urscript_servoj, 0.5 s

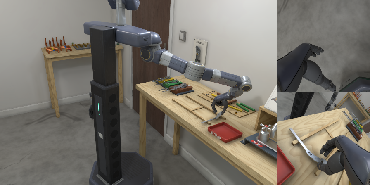R joints 81 80 -102 37 117 -104 -141, 301 -582 900, 0 0 -100, -12 99 0, 24, tips 15 27 124, 23 66 125, 6 67 125, -10 41 66, -21 39 60. L joints 90 12 -5 31 2 -34 -7, 107 468 496, -9 -47 -88, -15 -87 48, 96, tips 15 12 123, 21 -106 124, 4 -106 125, -13 -107 122, -28 -104 102. Torso joints 616. Base. Camera -947 -1185 1612, 63 66 -41, 72 -69 0
servoj([1.4176, 1.3950, -1.7814, 0.6398, 2.0356, -1.8117, -2.4640]) # right
rq_move(191) # right
set_thumb([0.015, 0.027, 0.124]) # right
set_index([0.023, 0.066, 0.125]) # right
set_middle([0.006, 0.067, 0.125]) # right
set_ring([-0.010, 0.041, 0.066]) # right
set_little([-0.021, 0.039, 0.060]) # right
servoj([1.5640, 0.2042, -0.0796, 0.5444, 0.0365, -0.6014, -0.1156]) # left
rq_move(0) # left
set_thumb([0.015, 0.012, 0.123]) # left
set_index([0.021, -0.106, 0.124]) # left
set_middle([0.004, -0.106, 0.125]) # left
set_ring([-0.013, -0.107, 0.122]) # left
set_little([-0.028, -0.104, 0.102]) # left
set_torso([0.616])
set_base([0.000, 0.000, 0.0000])

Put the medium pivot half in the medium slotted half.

servoj([1.4085, 1.3419, -1.7843, 0.5971, 2.0014, -1.7825, -2.5039]) # right
rq_move(190) # right
set_thumb([0.014, 0.027, 0.124]) # right
set_index([0.023, 0.067, 0.125]) # right
set_ring([-0.010, 0.040, 0.065]) # right
set_base([0.000, 0.000, -0.0002])
